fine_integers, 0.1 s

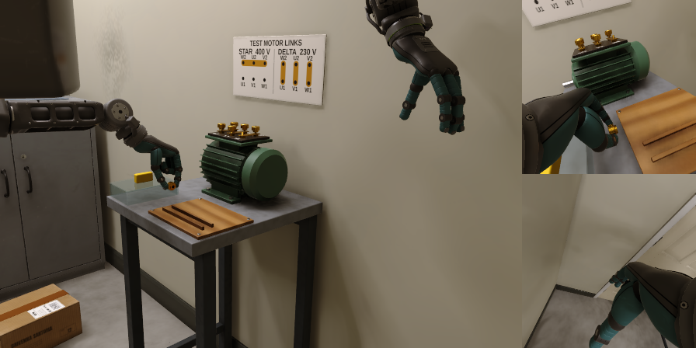R 629 -67 277, 3 3 -100, -7 -100 -3, 96, tips 15 -12 123, 21 106 124, 4 106 125, -13 107 122. L 339 491 48, 10 -33 -94, -96 -27 -1, 7, tips 15 -30 124, 16 -60 126, 6 -44 64, -10 -42 56. Base. Camera 31 -580 370, 46 85 -26, 88 -47 2
62897,-6733,27678,-31099,1083,-510,9600,1494,-1203,12306,2112,10564,12424,394,10632,12533,-1255,10667,12163,33897,49067,4771,23173,-17589,4111,722,1527,-2994,12399,1587,-6020,12555,646,-4412,6417,-982,-4200,5610,0,0,0

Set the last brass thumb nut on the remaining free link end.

62873,-6711,27689,-31105,1083,-512,9600,1492,-1200,12307,2112,10562,12425,393,10631,12533,-1256,10666,12164,33976,49045,5761,23136,-17902,3943,0,1712,-4698,11868,1844,-4337,11918,646,-4512,6217,-980,-4216,5569,-5,-4,0
